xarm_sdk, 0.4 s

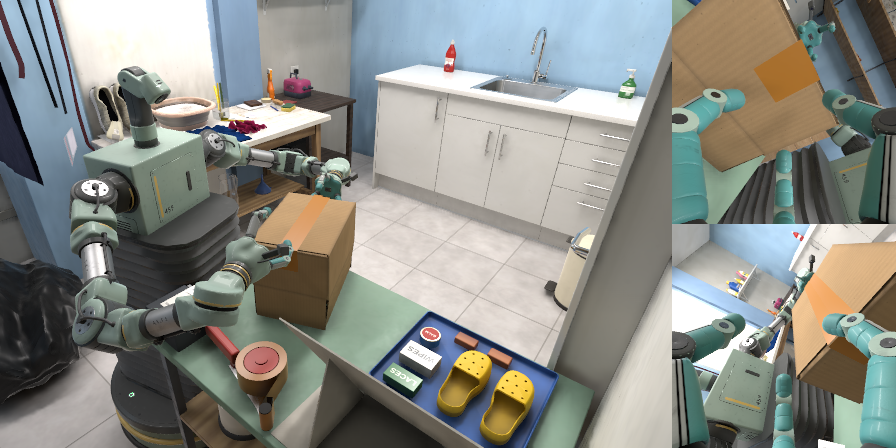R 518 -175 1060, -19 98 0, -2 0 -100, 79, tips 0 -48 147, 41 24 146, -41 24 146. L 466 185 955, 16 -99 0, 0 0 100, 80, tips 0 48 147, 42 -24 147, -41 -24 147. Base. Camera 969 -846 1544, -34 79 -50, 91 41 1
right.set_servo_cartesian([518.4, -175.5, 1060.4, -89.7, 1.2, 10.8])
right.set_gripper_position(475)
right.move_thumb(0.0, -47.9, 146.6)
right.move_index(41.1, 24.0, 146.5)
right.move_middle(-41.4, 23.7, 146.5)
left.set_servo_cartesian([466.3, 185.3, 954.5, 90.1, 0.1, 9.1])
left.set_gripper_position(477)
left.move_thumb(0.0, 47.7, 146.8)
left.move_index(41.7, -24.2, 146.6)
left.move_middle(-41.3, -24.1, 146.7)
base.move(0.0, 0.0, 0.0)

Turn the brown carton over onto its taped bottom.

right.set_servo_cartesian([523.8, -177.3, 1054.7, -89.8, 0.0, 9.2])
right.set_gripper_position(477)
right.move_thumb(0.0, -47.7, 146.6)
right.move_index(41.3, 24.2, 146.5)
right.move_middle(-41.2, 24.2, 146.5)
left.set_servo_cartesian([466.3, 185.6, 954.5, 90.1, 0.1, 9.0])
left.set_gripper_position(478)
left.move_thumb(0.0, 47.6, 146.7)
left.move_index(41.9, -24.4, 146.6)
left.move_middle(-41.5, -24.3, 146.7)
